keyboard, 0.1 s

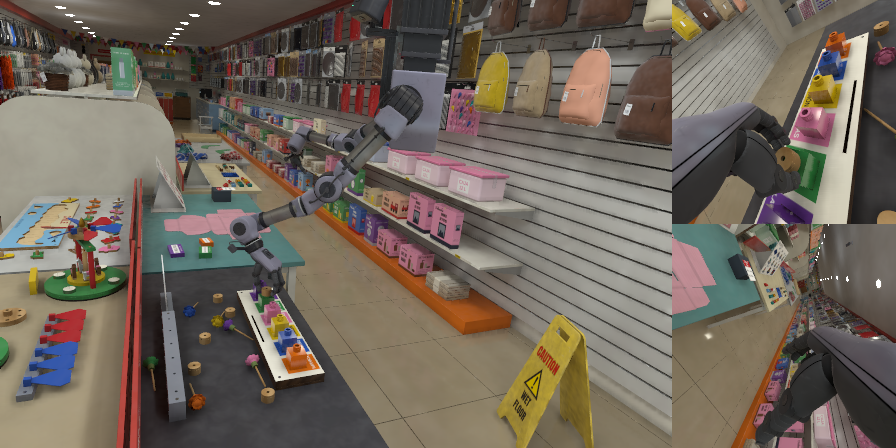R -162 417 2397, 41 82 40, -51 -16 85, 96, tips 15 -12 123, 26 105 124, 5 106 125, -16 106 122, -40 102 103. L -180 652 1363, 0 100 0, -93 0 36, 39, tips 15 -20 124, 23 -74 125, 5 -74 125, -11 -40 66, -27 -38 59. Base. Camera 745, 2 28 96, 100 -8 0

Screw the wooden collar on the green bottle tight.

L> x2 thumb 0 -2 0 index 0 1 0 middle 0 1 0
